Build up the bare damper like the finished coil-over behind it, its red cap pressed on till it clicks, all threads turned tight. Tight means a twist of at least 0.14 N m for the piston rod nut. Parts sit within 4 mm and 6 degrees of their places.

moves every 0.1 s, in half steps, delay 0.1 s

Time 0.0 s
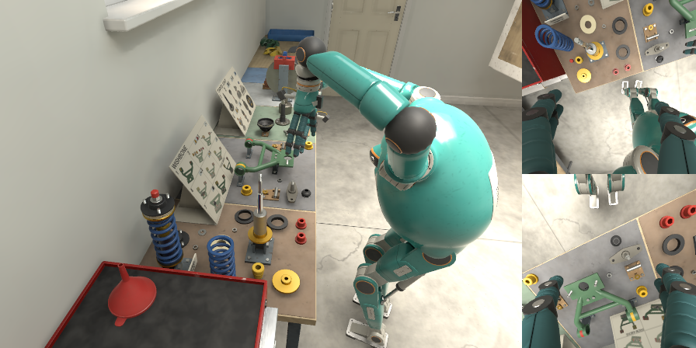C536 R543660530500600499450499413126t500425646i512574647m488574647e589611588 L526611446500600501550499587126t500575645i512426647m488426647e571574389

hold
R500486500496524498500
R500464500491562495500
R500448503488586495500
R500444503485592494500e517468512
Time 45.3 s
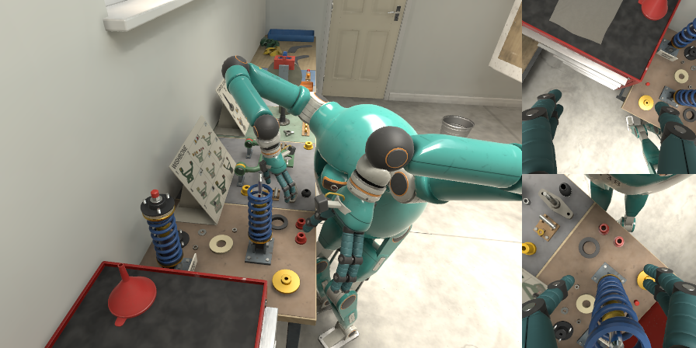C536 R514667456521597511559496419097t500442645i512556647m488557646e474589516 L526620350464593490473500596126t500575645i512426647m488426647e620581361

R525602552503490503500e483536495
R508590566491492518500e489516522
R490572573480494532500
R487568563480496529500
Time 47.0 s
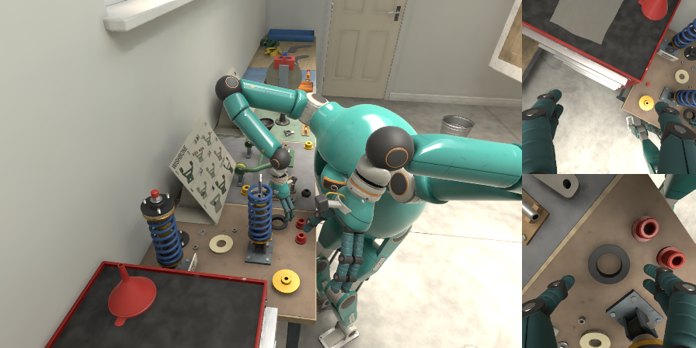C536 R514708475501600500564500423097t500442645i512557647m488557646e468605513 L526620350464593490473500596126t500575645i512426647m488426647e620581361

R500540500
R500532500
R501526502
R500514500
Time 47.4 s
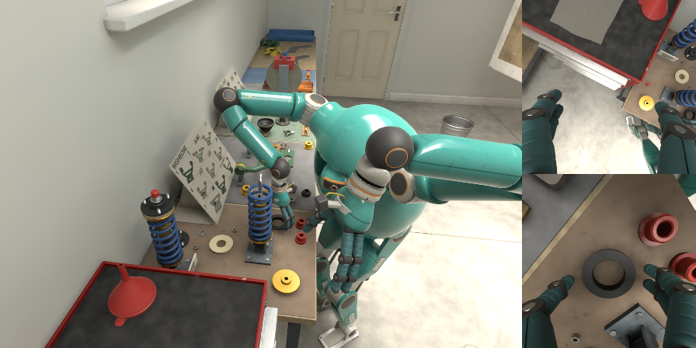C536 R514716475501600500565500424097t500442645i512557647m488557646e467612511 L526620350464593490473500596126t500575645i512426647m488426647e620581361

R500504500
hold
hold
Rt500509500i500492499m500491500
Rt500512500i500489499m500487500
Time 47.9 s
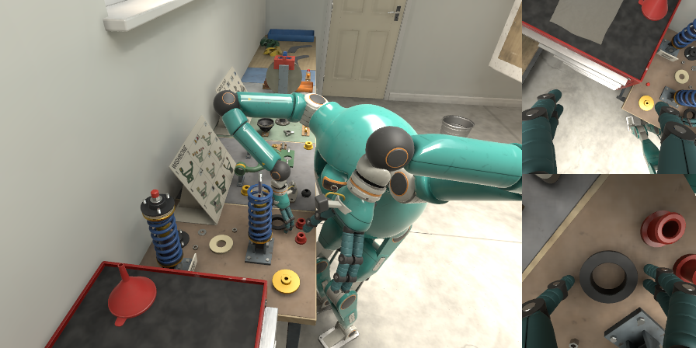C536 R514718475501600500565500424094t500444645i512555647m488555646e467613511 L526620350464593490473500596126t500575645i512426647m488426647e620581361

Rt500511500i500488500m500487500
Ri500494500m500494500
Rt500493500i500499500m500500501
Rt500506501i500491500m500490500
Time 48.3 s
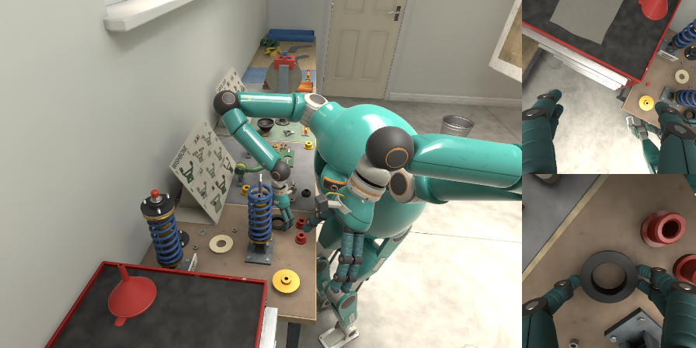C536 R514718475501600500565500424079t500450645i512546646m488546646e467613511 L526620350464593490473500596126t500575645i512426647m488426647e620581361

Rt500521499i500481499m500481499
Rt500536494i500471496m500471495
hold
Rt500536492i500471494m500471494
hold
Rt500535493
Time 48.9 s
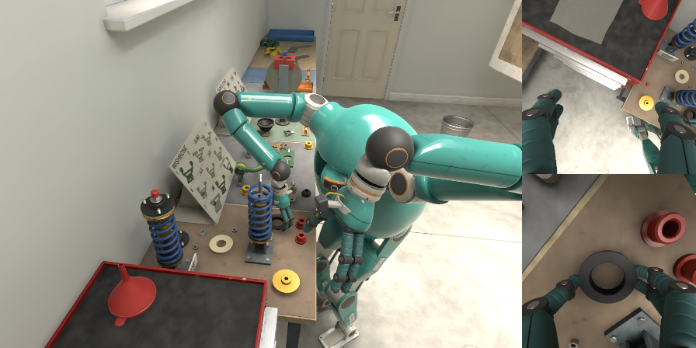C536 R514718475501600500565500424073t500452645i512542646m488542647e467613511 L526620350464593490473500596126t500575645i512426647m488426647e620581361

Ri500472495
hold
Rt500533494i500473495m500472495
R500502500
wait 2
R500482500
R497458500
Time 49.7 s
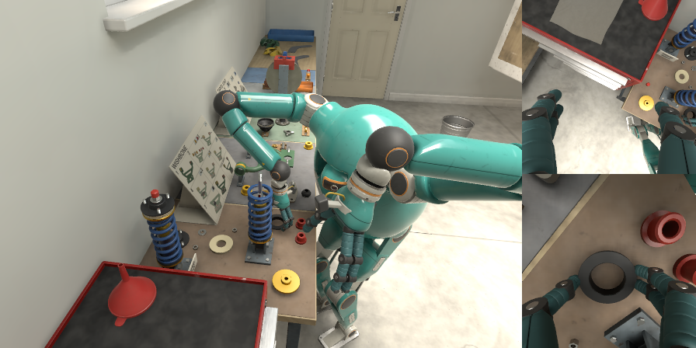C536 R514716475501600500565499424074t500451645i512542646m488542647e467612511 L526620350464593490473500596126t500575645i512426647m488426647e620581361

R482426500
R459404500501504502500
R432406499500516500500
R411418498500528500500e522442588
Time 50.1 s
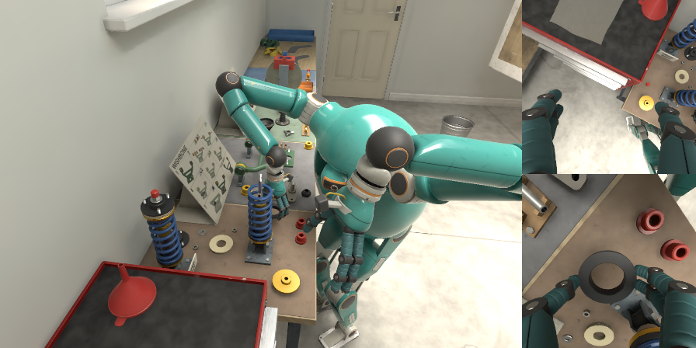C536 R506698475500600500561500421074t500451645i512542646m488542647e471595524 L526620350464593490473500596126t500575645i512426647m488426647e620581361

R399426497500530500500e522458580
R399428497500528500500e522468568
R399428497500526500500
R399426497500526500500
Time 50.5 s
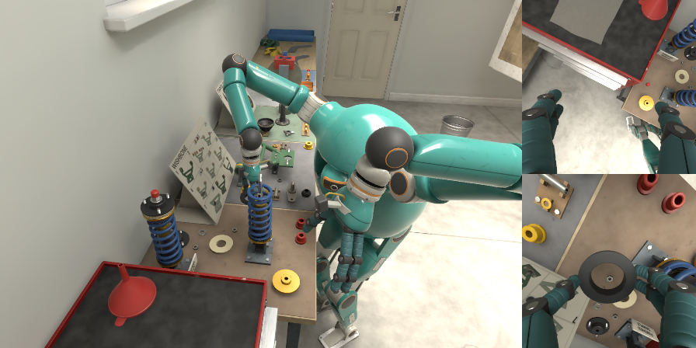C536 R484682474500600499543499410074t500451645i512542646m488542647e475588540 L526620350464593490473500596126t500575645i512426647m488426647e620581361

R403420492500528500500
R412418487503532500500
R433406472501534502500e512470480
R462398456500534500500e516460466
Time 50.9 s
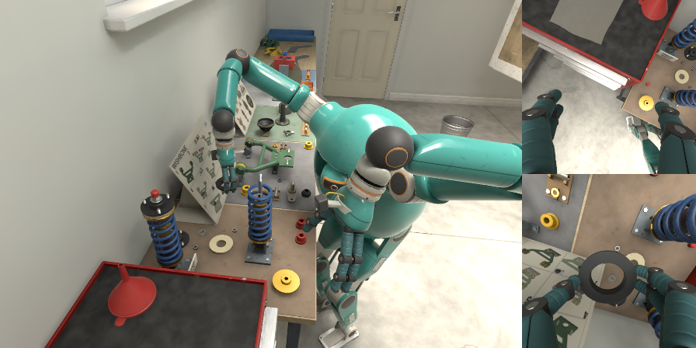C536 R465664470501600500521500402074t500451645i512542646m488542647e477585541 L526620350464593490473500596126t500575645i512426647m488426647e620581361

R497396443500532500500e519456454
R528404436501528502500e521456447
R550410431500526503500e527454444
R561416432500524500500
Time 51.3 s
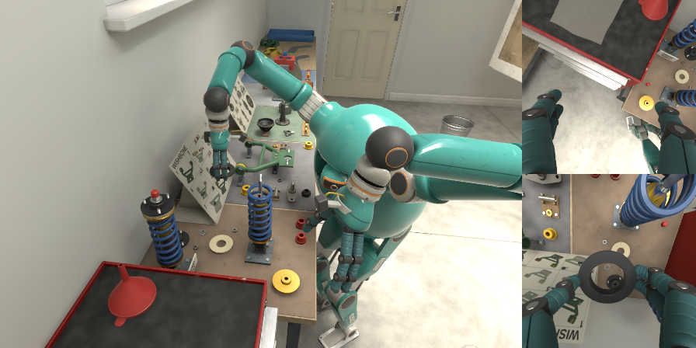C536 R469642457500600500499500400074t500451645i512542646m488542647e482575531 L526620350464593490473500596126t500575645i512426647m488426647e620581361

R565418431500524500500e520474442
R561424435498524501500e511488444
R538456461500514500500e503498466
R513486487
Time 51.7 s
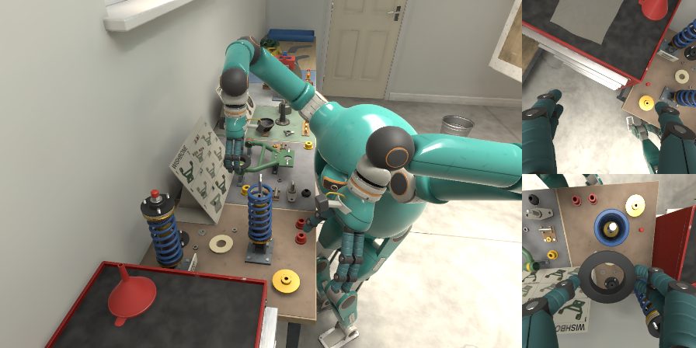C536 R481628445500600500483500401074t500451645i512542646m488542647e485571520 L526620350464593490473500596126t500575645i512426647m488426647e620581361

hold
R498502501499500498500
R504500499
R529500492
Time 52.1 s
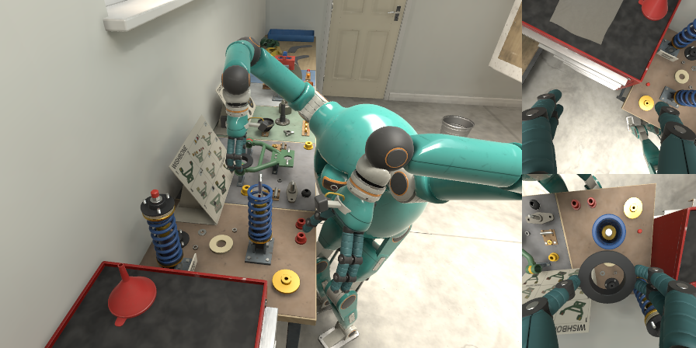C536 R482627444501600499483499401074t500451645i512542646m488542647e485571520 L526620350464593490473500596126t500575645i512426647m488426647e620581361

R555500486e507494486
R569500483e503500482
R567504484
R541526490
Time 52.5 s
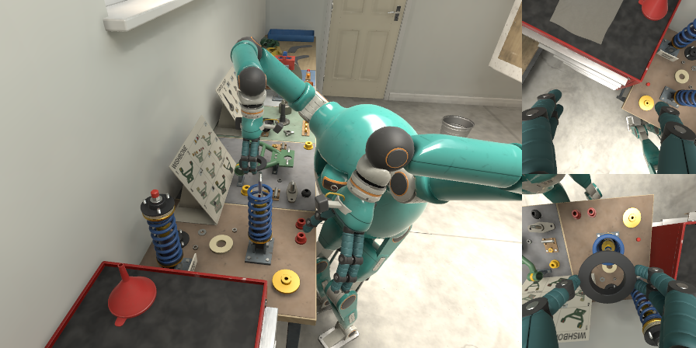C536 R495628441500600499483499401074t500451645i512542646m488542647e487570516 L526620350464593490473500596126t500575645i512426647m488426647e620581361

R513550497
R499564498
R497562500
R500560500e488516495
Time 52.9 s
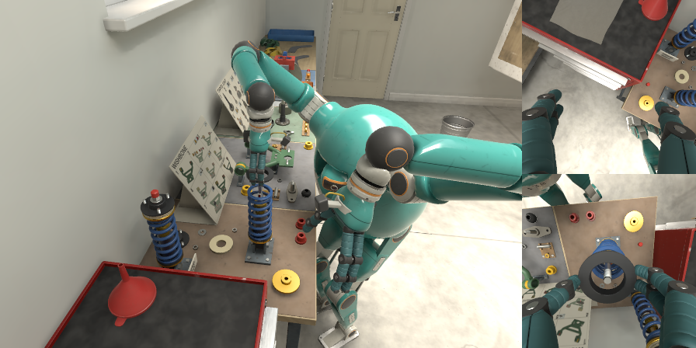C536 R497640441501600500483500401074t500451645i512542646m488542647e484574514 L526620350464593490473500596126t500575645i512426647m488426647e620581361

R500556500e492512494
R500542500
R500528500
R500520500
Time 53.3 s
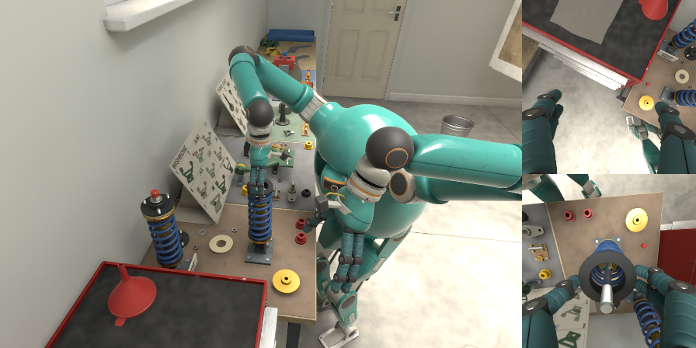C536 R497649441501600499483499401074t500451645i512542646m488542647e482577513 L526620350464593490473500596126t500575645i512426647m488426647e620581361

R500520500
hold
R500502500
hold
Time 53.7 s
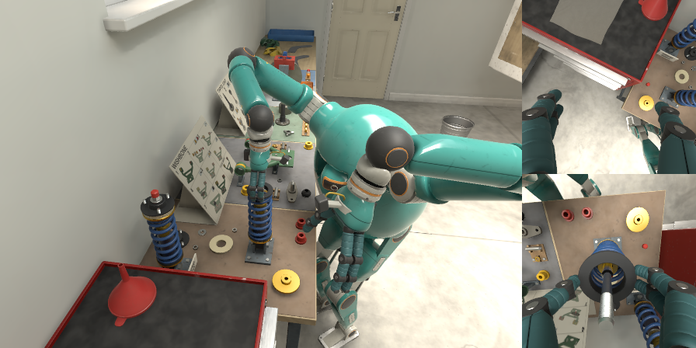C536 R497652441501600499483499401074t500451645i512542646m488542647e481578513 L526620350464593490473500596126t500575645i512426647m488426647e620581361

hold
R500504500
R500506500
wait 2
Rt500517499i500486499m500486499 L503528495500508500500t500492500i500509500m500509500
Rt500500501i500500501m500500501 L510556490500514500500t500488500i500512500m500512500
R499504498t500499500i500501500m500501500 L511568486502518499500t500489500i500511500m500511500e511566457
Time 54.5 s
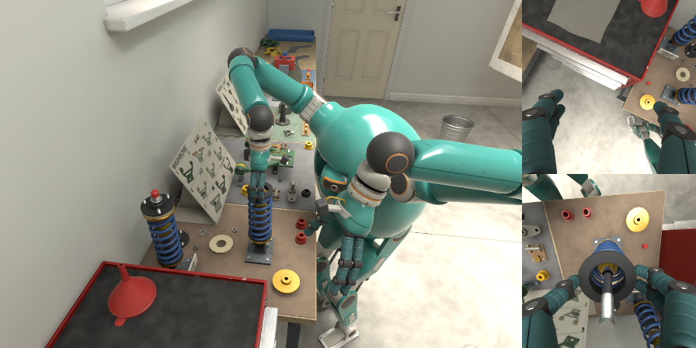C536 R497652441501600499483499401075t500450645i512543647m488543647e481578513 L527626350464593492478500597117t500568646i512434647m488434647e622587357

R500502500t500498500i500503500m500503500 L509574498502520499500t500492502i500505501m500505501e514544476
Rt500497500i500504500m500504500 L502590524499522498500t500500499i500502500m500502500e515512496
Rt500494500i500510500m500510500 L498594545499524496500t500501499e501514492
Rt500494500i500510500m500510500 L496578552498528488500t500500499i500500499m500500499e474562462
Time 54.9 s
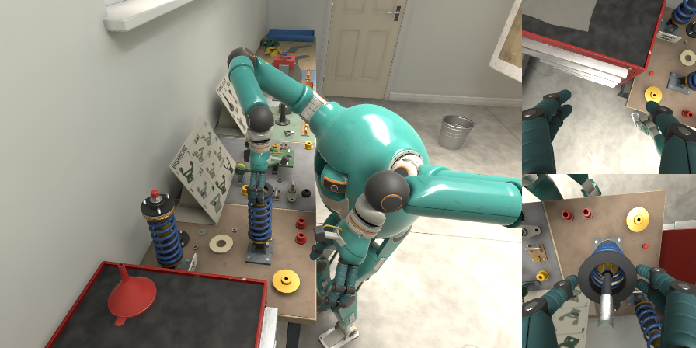C536 R497652441501600499483499401085t500446645i512548647m488548647e481578513 L528644354464593498494500600106t500563646i512439647m488439647e624594353

Rt500497500 L493564552496532485500t500489502i500509501m500509501e448612439
R499486498m500503499 L490560554495532484500t500499500i500499500m500499500e431628440
R500450500t500501500 L483562574493536482500e409610455
R498420501 L483572589495536481500i500496499m500496499e396592474
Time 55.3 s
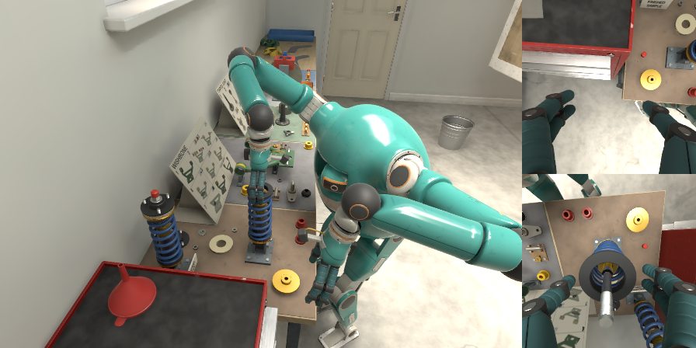C536 R497647441500600499483499401094t500444645i512555647m488555647e482576514 L526658368475597502520503598102t500560646i512441647m488441647e609617342

R501400502 L480574596493536482500e387582489
R496396511500500497500 L479574595493534482500
R485414541498500491500 L481574593495534484500
R471442572498500481500 L481574593496534483500e392558523
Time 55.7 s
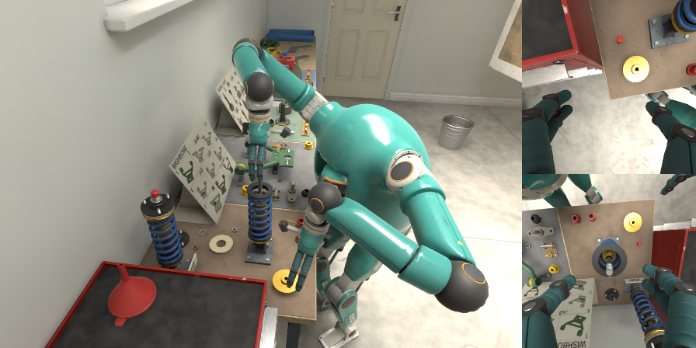C536 R495627444503600499483499401094t500444645i512555647m488555646e485571520 L522674388489599502545503589105t500562646i512439647m488439647e584634341

R463468597497500477500e483520599 L480574589495538481500e396538531
R458486607497500474500e485532608 L482576576495534484500e412518531
R458494609496500473500e490538604 L489578556498518491500e445522524
R459494608496500473500e496542599 L494580533e477538516
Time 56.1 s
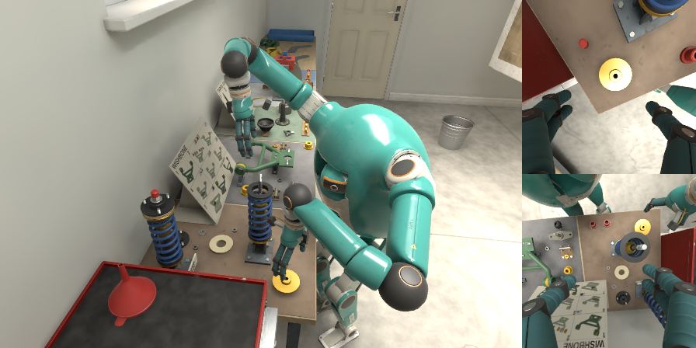C536 R487622466522597495483499401094t500444645i512555647m488555646e482578542 L518691405500600500564500577105t500562646i512439647m488439647e566641347

R461492607496500473500e502540588 L499582514
R467494592498500476500e506532567 L501570504500500500500
R481498549 L500538500
R495500512
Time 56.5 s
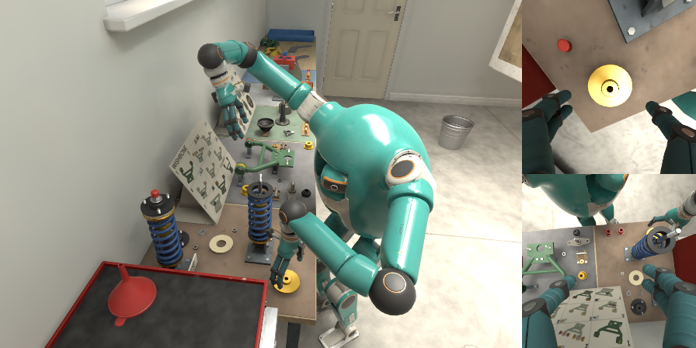C536 R480620484537593493483499402094t500444645i512555647m488555646e483584557 L518705407500600500564500577105t500562646i512439647m488439647e566648349

hold
hold
R500500500500500500500
hold
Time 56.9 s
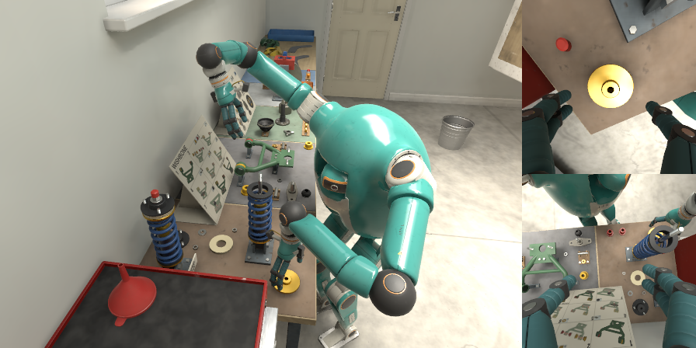C536 R480620484537593493483500401094t500444645i512555647m488555646e483584557 L518705407500600500564500577105t500562646i512439647m488439647e566648349

hold
L500498500
hold
hold
hold
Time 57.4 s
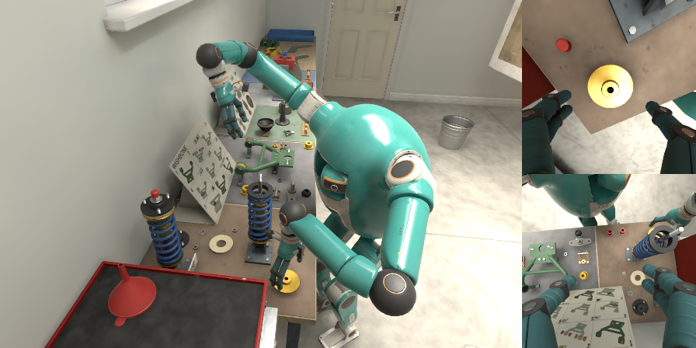C536 R480620484537593493483500401094t500444645i512555647m488555646e483584557 L518704407500600500564500577105t500562646i512439647m488439647e566648349

L497524503
L495548507
L494554508
L494546505
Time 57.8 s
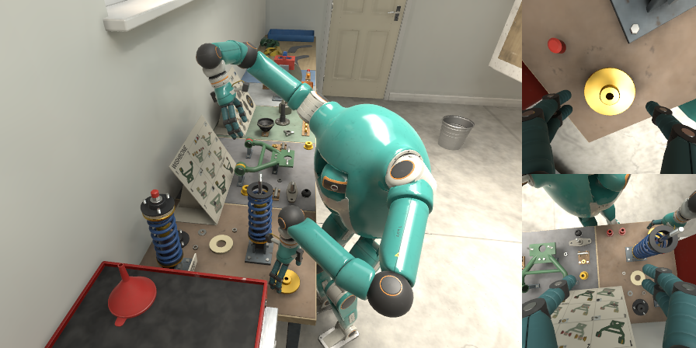C536 R480620484537593493483500401094t500444645i512555647m488555646e483584557 L517712408500600500564500577105t500562646i512439647m488439647e565653350

L497536503
L500528500
L500516500
hold
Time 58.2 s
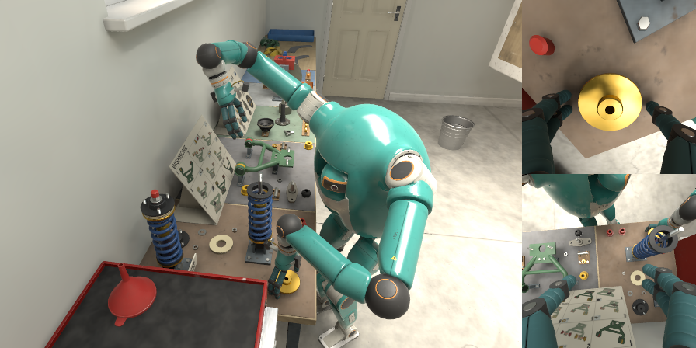C536 R480620484537593493483500401094t500444645i512555647m488555646e483584557 L517718409500600500564500577105t500562646i512439647m488439647e566656352

hold
Lt500495500i500504500m500504500
Lt500487500i500512500m500512500
Li500512500m500512500
Li500512500m500512500
Lt500504500i500501500m500501500
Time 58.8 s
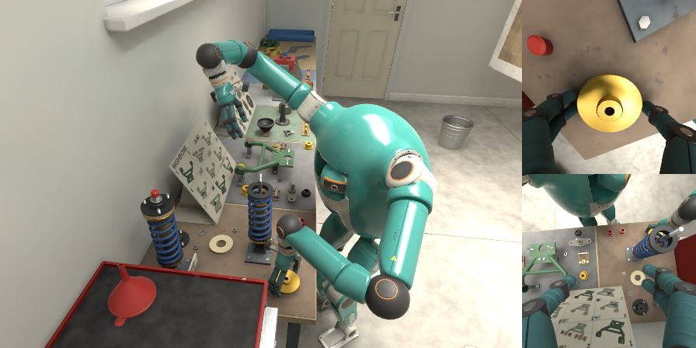C536 R480620484537593493483500401094t500444645i512555647m488555646e483584557 L517718409500600500564500577085t500552646i512449647m488449647e566656351

Lt500491501i500509501m500509501
Lt500475499i500518500m500518500
Lt500467496i500523498m500523498
Lt500469496i500522498m500523498
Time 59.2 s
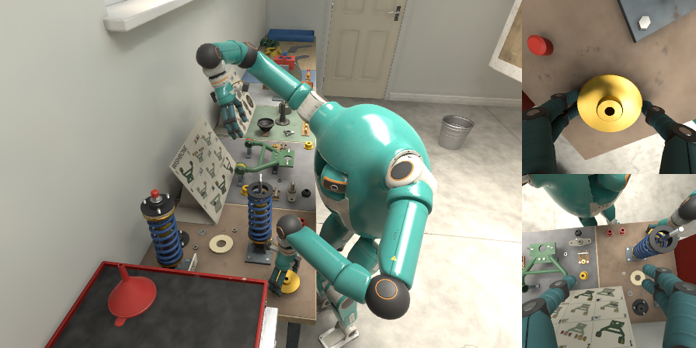C536 R480620484537593493483500401094t500444645i512555647m488555646e483584557 L517718409500600500564500577082t500551646i512452647m488452647e566656351

Lt500464493i500528496m500529496
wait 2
L500482500
L500456500
L497418503
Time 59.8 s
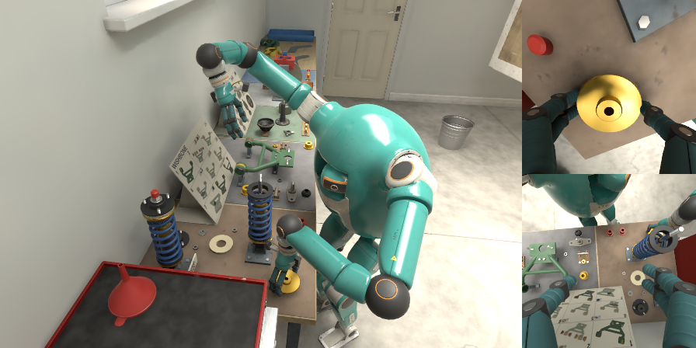C536 R480620484537593493483500401094t500444645i512555647m488555646e483584557 L517716408500600500564500577081t500550646i512452647m488452647e565654351

L493388504
R500500500 L487376506500502500500
L484376508500506500500
L480376511502508499500e467412504
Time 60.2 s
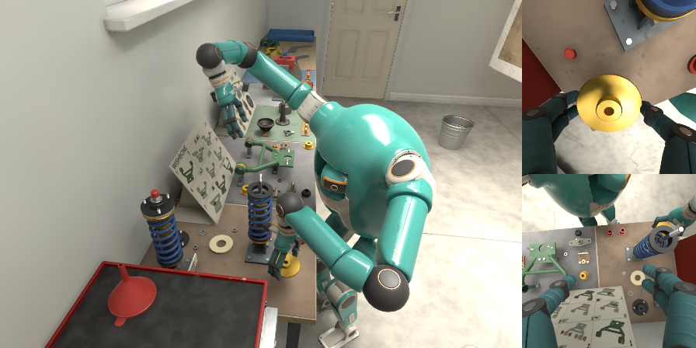C536 R480620484537593493483500401094t500444645i512555647m488555646e483584557 L515692409500600500565500576081t500550645i512452647m488452647e560641350

L480376511502506499500e471392506
L479376509500504500500e478386511
L479378509500506500500e483396517
L479376509500506500500e489396522
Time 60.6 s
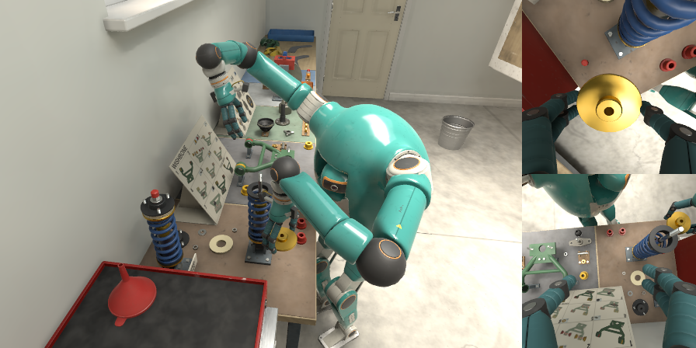C536 R480620484537593493483500401094t500444645i512555647m488555646e483584557 L510666411500600500569500573081t500550645i512452647m488452647e554618353

L480376511500506500500e497392525
L482376512502506499500e498396533
Re503494500 L481376515502508499500e500404538
L485380525500508500500e500404547
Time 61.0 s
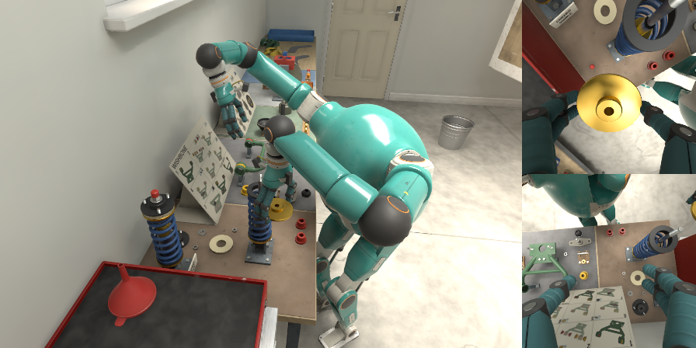C536 R480620484537593493483500401094t500444645i512555647m488555646e483583557 L506638414500600500572500569081t500550645i512452647m488452647e554596359

L492400540500508500500e498416551
L506454567500508503500e491444543
L520520582498506501500e480480532
L517532556
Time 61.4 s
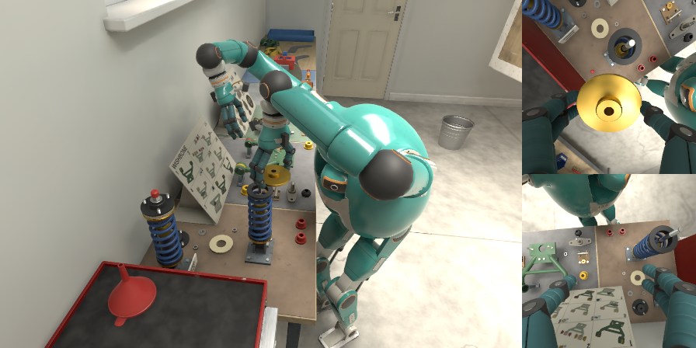C536 R480620484537593493483500401094t500444645i512555647m488555646e483584557 L506624425500600500576500565081t500550645i512452647m488452647e551584369

hold
hold
hold
L500500500
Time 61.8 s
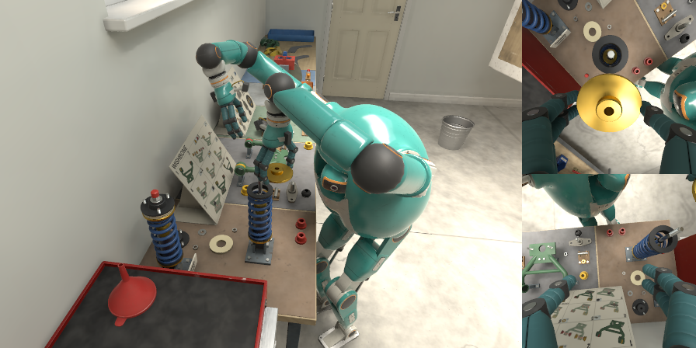C536 R480620484537593493483500401094t500444645i512555647m488555646e483584557 L507627429500600499576500565081t500550645i512452647m488452647e550584370

hold
hold
L500500500
hold
L500500500
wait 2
L479500525
L456500551
